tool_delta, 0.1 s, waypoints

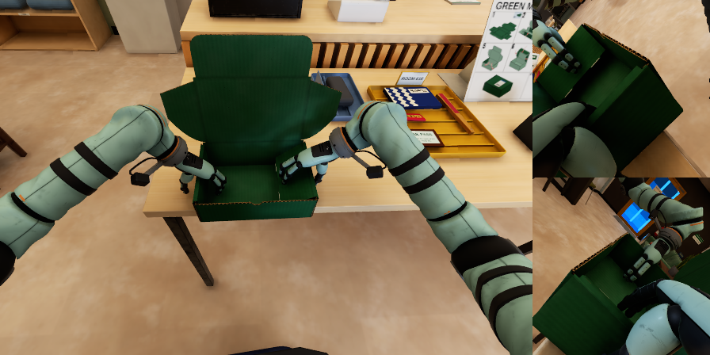R 95 444 337, -14 99 0, -99 -14 -2, 60, tips 13 6 105, 18 78 106, 4 79 105. L -138 476 326, -13 99 0, -99 -13 -10, 60, tips 13 -3 104, 17 -75 105, 4 -76 105. Base. Head -8 39. Camera 1275, 2 79 61, 100 -3 0

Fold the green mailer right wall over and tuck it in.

R493493522522500499496t500501500i500496500m500497500 L500501510497502500502t500500500i500501500m501497502 B500500500 E505498
